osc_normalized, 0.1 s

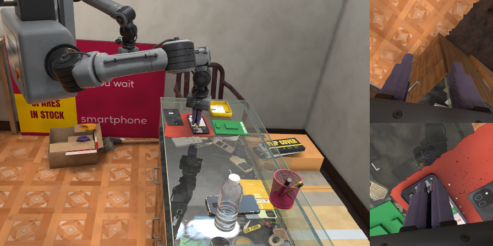R 527 -290 1024, 0 0 -100, -69 73 0, 9. L 474 253 1061, 0 -1 -100, 100 0 0, 50. Base. Camera -258 -1244 1723, 52 69 -50, 82 -56 9

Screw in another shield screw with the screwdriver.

[0.004, -0.002, -0.002, 0.001, -0.001, 0.349, 1.00, 0.000, 0.000, 0.000, 0.000, 0.000, 0.000, -0.07, 0.000, 0.000, 0.000]
